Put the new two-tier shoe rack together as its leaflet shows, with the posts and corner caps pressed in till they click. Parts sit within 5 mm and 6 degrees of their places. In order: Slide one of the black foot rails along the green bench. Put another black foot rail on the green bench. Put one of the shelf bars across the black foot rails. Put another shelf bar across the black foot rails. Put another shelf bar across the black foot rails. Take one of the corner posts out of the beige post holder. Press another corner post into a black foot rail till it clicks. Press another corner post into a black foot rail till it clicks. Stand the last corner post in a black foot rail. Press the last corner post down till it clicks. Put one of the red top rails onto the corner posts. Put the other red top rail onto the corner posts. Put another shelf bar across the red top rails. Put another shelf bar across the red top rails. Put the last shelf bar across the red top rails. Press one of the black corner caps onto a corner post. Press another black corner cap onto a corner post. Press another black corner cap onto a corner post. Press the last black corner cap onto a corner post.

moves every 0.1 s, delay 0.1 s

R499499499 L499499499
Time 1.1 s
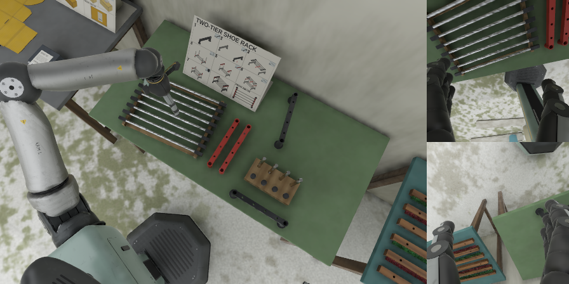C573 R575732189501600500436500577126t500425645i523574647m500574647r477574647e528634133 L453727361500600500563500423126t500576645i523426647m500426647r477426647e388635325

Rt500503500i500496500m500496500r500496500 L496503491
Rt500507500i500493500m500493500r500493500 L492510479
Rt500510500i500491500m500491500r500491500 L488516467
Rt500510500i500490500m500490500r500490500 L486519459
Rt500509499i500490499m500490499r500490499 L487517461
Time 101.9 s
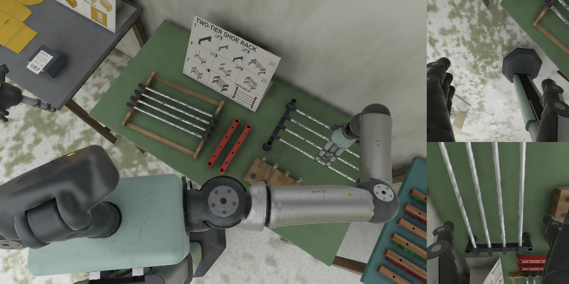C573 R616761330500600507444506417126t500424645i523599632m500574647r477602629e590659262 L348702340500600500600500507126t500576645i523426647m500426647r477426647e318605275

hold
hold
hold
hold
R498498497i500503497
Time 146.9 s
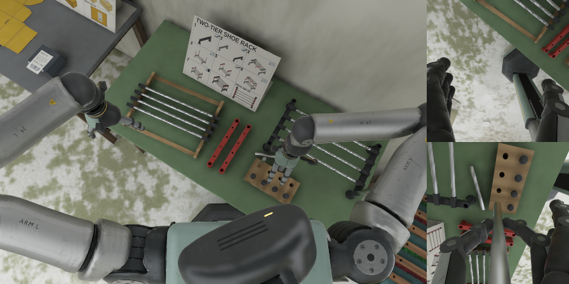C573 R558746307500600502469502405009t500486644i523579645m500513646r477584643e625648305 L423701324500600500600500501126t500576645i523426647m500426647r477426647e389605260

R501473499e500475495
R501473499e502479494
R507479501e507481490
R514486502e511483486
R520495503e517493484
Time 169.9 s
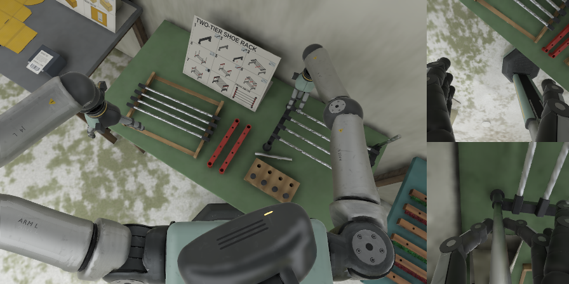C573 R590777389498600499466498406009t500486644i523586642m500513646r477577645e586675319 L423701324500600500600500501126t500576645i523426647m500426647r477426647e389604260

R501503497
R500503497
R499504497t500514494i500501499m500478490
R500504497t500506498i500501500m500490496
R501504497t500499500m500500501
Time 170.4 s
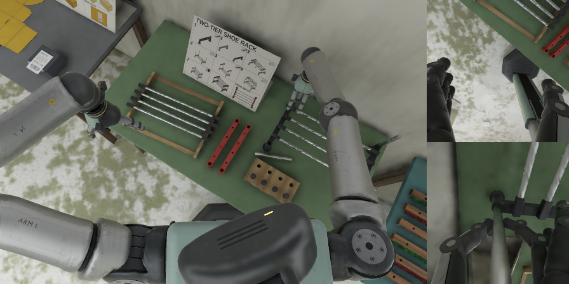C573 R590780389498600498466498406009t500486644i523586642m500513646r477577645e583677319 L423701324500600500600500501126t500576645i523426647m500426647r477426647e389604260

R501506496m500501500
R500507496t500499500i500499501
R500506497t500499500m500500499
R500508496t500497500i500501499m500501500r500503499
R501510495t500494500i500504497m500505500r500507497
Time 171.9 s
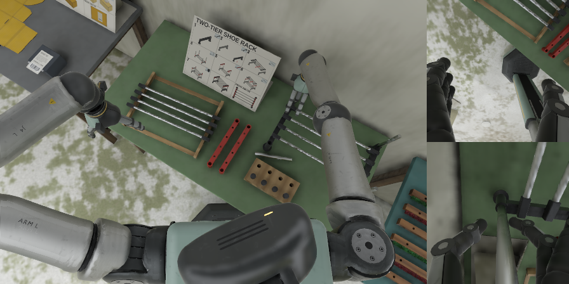C573 R590781390499600500465500406031t500475644i523601631m500524646r477601631e580680319 L422701324500600500600500501126t500576645i523426647m500426647r477426647e389604260

Ri500502498
Ri500502498m500498499r500502498
R501500496t500504499i500501499m500493498r500498502
R501496496t500502500i500502498m500495499r500498502
R502490496t500495501i500503497m500505501r500499501
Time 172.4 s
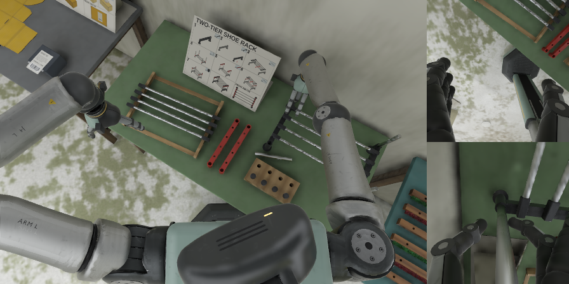C573 R590781390499600500465500406028t500476644i523600632m500521646r477603629e580680319 L422701324500600500600500501126t500576645i523426647m500426647r477426647e389604260

R502486497t500486501m500515501r500501499
R501485496t500484501m500517501
R500488495i500503498
R501493496
Ri500503497
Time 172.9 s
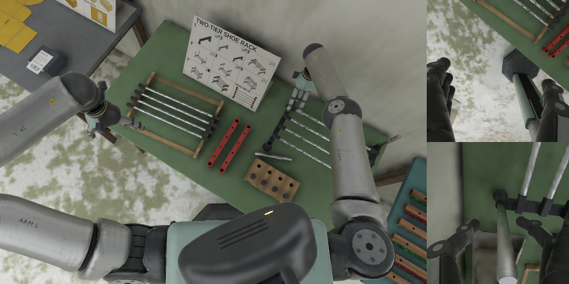C573 R591775390499600500465500406055t500463645i523600632m500536647r477601631e586674320 L423701324500600500600500501126t500576645i523426647m500426647r477426647e389604260

hold
hold
Rt500498500i500499501m500502500r500501499
Rt500489502i500492506m500511502r500494504
Rt500479503i500482513m500519502r500487509
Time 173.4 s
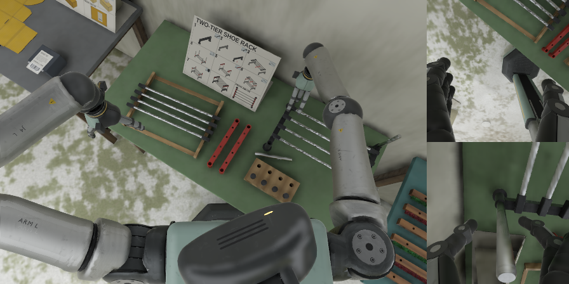C573 R591775390499600500466499406060t500460645i523602629m500538647r477601631e585674320 L423701324500600500600500501126t500576645i523426647m500426647r477426647e389604260

Rt500470500i500476514m500529500r500482511
Rt500473498i500479511m500526498r500486508
Rt500482497r500493503
Rr500500499
Rr500503497
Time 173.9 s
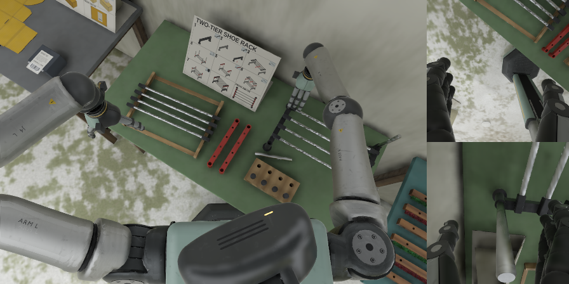C573 R591775390499600500466499406126t500426646i523575646m500573647r477574648e585674320 L423701324500600500600500501126t500576645i523426647m500426647r477426647e389604260

Rt500499499
R500494497t500503499i500495500m500497499r500497498
R500488497t500507499i500492500m500493499r500493498
R501483497t500509500i500490500m500491500r500490498
R501482496t500510500i500490500m500490500r500493498
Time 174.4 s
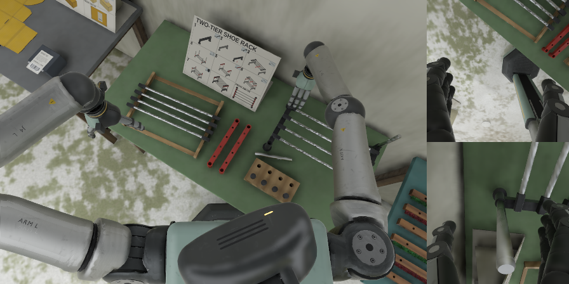C573 R591773390499600500466500406123t500428645i523569647m500570647r477569649e587672320 L423701324500600500600500501126t500576645i523426647m500426647r477426647e389604260

R501482496t500509500i500490500m500490500r500493499
R501483496t500508500i500490500m500489500r500492500
R501483497t500507500i500489500m500489500r500490500
R500482497499500500500t500506500i500489500m500489500r500489500
R501482497t500507500i500489500m500489500r500489500
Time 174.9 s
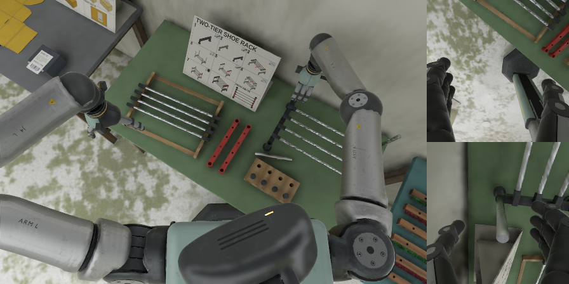C573 R591764390499600500466500406095t500441645i523553646m500553647r477555647e594665320 L423701324500600500600500501126t500576645i523426647m500426647r477426647e389604260

R500483497t500507499i500489500m500489500r500489500
R501482498t500508499i500488500m500489500r500489500
R501482498t500509500i500488500m500489500r500489500
R501483497t500510500i500488500m500488500r500488500
R500482497t500510500i500488500m500488500r500488500
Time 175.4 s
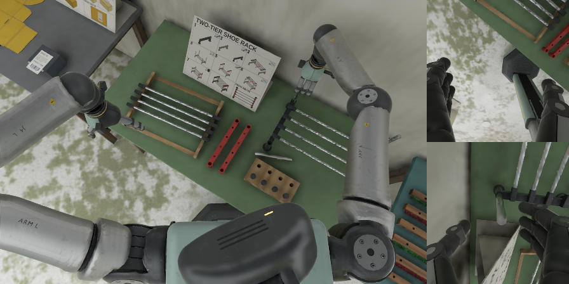C573 R591754390499600499466499406065t500452645i523534647m500535647r477537647e597657319 L423701324500600500600500501126t500576645i523426647m500426647r477426647e389604260

R499485495t500510500i500488500m500488500r500488500
R498488491t500510500i500495500m500490500r500488500
R497493485500499500500t500511500i500495500m500495500r500494500
R494496479500498500500t500512500m500496500r500495500
R493499476500497500500t500512500i500497500m500498500
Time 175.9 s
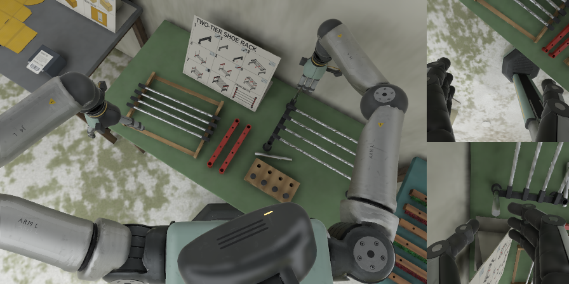C573 R589748386499600500467499406037t500467645i523522647m500521647r477522647e606652316 L423701324500600500600500501126t500576645i523426647m500426647r477426647e389604260

R493499475500497500500t500502500
R492499476499497501500t500506498i500495499m500496499r500495499
R492500476499497501500t500503500i500499500m500499500r500500499
R493502477500497500500t500505500i500501500m500501500r500501500e510494494
R493504478t500501500i500501500m500501500r500501500e508495495
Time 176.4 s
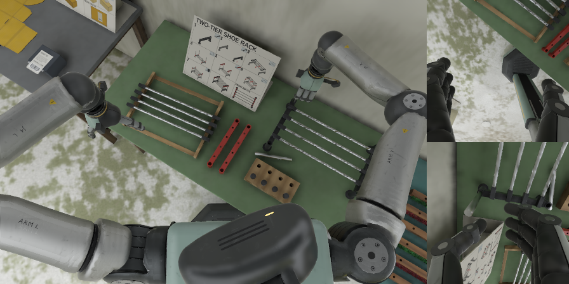C573 R585747375499600499472499404025t500475644i523518646m500518646r477518646e615651312 L423701324500600500600500501126t500576645i523426647m500426647r477426647e389604260

R493507478500498500500t500506498i500497499m500497499r500497499e506500496
R493510478499497500500t500501500i500501500m500501500r500501500e506504497
R494511480t500502500i500499500m500499500r500499500
R494513481500498500500t500500501i500502501m500502501r500502501
R495515482500498500500
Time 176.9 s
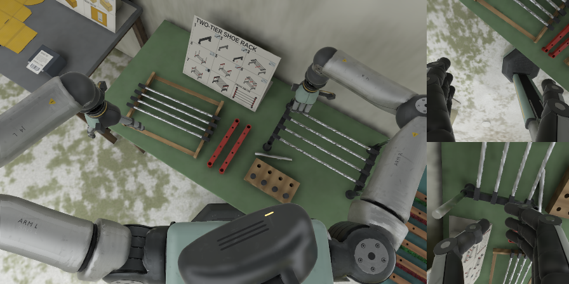C573 R581753363500600499476499403021t500479644i523518646m500518646r477518646e620651309 L423701324500600500600500501126t500576645i523426647m500426647r477426647e389604261

R495516482500498500500
R494515482500498500500
R495514483500498500500
R496510487500498500500
hold
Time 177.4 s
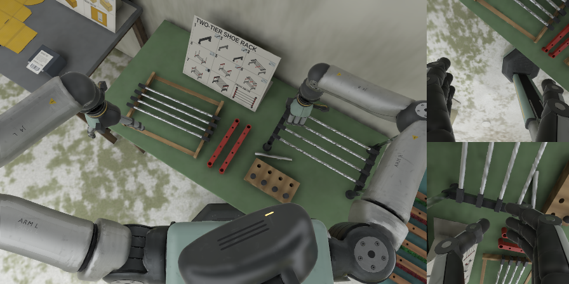C573 R578760355500600499479499402022t500479645i523519647m500519647r477519647e622655307 L423701324500600500600500501126t500576645i523426647m500426647r477426647e389604261

R500501498
hold
hold
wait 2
R500499500
hold
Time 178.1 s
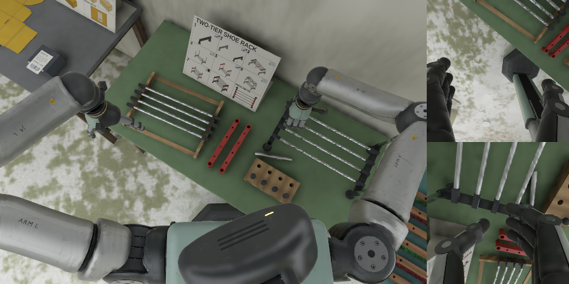C573 R577762354500600499480499402022t500479645i523519647m500519647r477519647e622655307 L423701324500600500600500501126t500576645i523426647m500426647r477426647e389604261

R501499500
hold
hold
R500500499 L500500498
R500504499e498504502 L500504498e501505503
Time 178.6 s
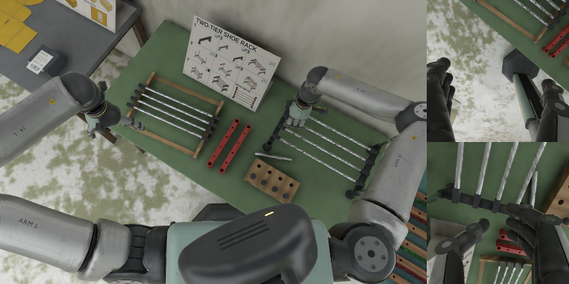C573 R577762355500600499480499402022t500479645i523519647m500519647r477519647e622655307 L423701324500600500600500501126t500576645i523426647m500426647r477426647e389604261

R500512499e498512501 L501512499e502513503
R500519499e498520501 L501520499e502520503
R500524499e498524501 L500524499e501522504
R500525499e498524501 L500524499e501521504
R500523498e498523501 L501522498e501521503
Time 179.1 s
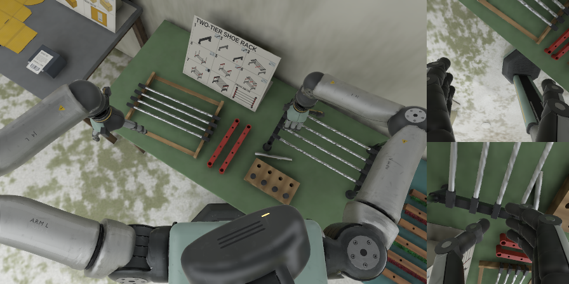C573 R577771355500600499480499402022t500479645i523519647m500519647r477519647e622663308 L423711324500600500600500501126t500576645i523426647m500426647r477426647e389611261

R500519499e499521501 L501519498e501521502
R501514499e500518500 L500515498e502519501
R501506499e500511500 L500507499e502511501
Re499505502
hold
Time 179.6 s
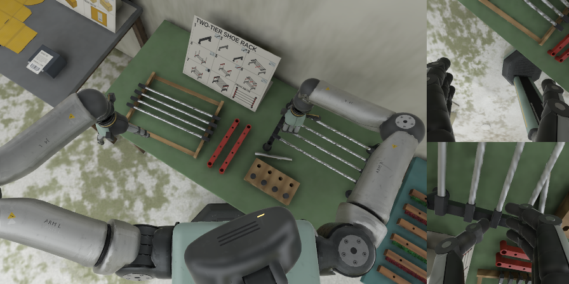C573 R577779355500600499480499402022t500479645i523519647m500519647r477519647e622673307 L423719324500600500600500501126t500576645i523426647m500426647r477426647e389621260

hold
hold
R496501487501500500500
R492502473502500500500
R490502462503500500500
R487502455503500500500
